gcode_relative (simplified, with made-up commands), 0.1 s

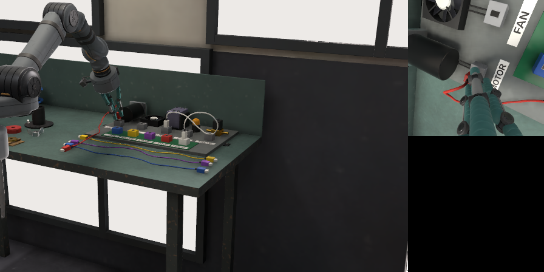R 763 -21 63, 45 1 -89, -46 -85 -24, 17. Base. Camera -859 -1101 555, 88 38 -29, 41 -91 3

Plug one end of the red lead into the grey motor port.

G91 G1 X0.7 Y-0.6 Z-2.2 A0.0 B0.0 C1.1 S0.5
